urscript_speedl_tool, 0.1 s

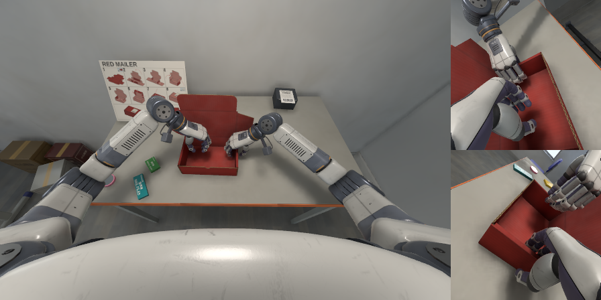R 54 585 373, -1 100 3, -100 -2 1, 31, tips 16 28 124, 22 75 125, 4 74 125, -13 71 121, -27 74 109. L -111 515 352, -8 99 -8, -98 -10 -17, 24, tips 15 -28 125, 21 -66 126, 4 -67 125, -13 -67 122, -28 -69 109. Base. Head 0 56. Camera 1406, 0 83 56, 100 0 0

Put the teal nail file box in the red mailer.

speedl(in_tool([0.008, 0.011, -0.005, 0.00, 0.00, 0.00]), a=5) # right
rq_move(142) # right
set_thumb([0.000, 0.000, 0.000]) # right
set_index([-0.002, -0.025, -0.002]) # right
set_middle([0.000, -0.023, 0.004]) # right
set_ring([0.000, 0.000, 0.000]) # right
set_little([-0.010, 0.009, 0.001]) # right
speedl(in_tool([0.000, 0.000, 0.000, 0.00, 0.00, 0.00]), a=5) # left
rq_move(192) # left
set_thumb([0.000, 0.000, 0.000]) # left
set_index([0.000, 0.000, 0.000]) # left
set_middle([0.000, 0.000, 0.000]) # left
set_ring([0.000, 0.000, 0.000]) # left
set_little([0.000, 0.000, 0.000]) # left
set_base([0.000, 0.000, 0.00])
set_head([0.00, 0.00])
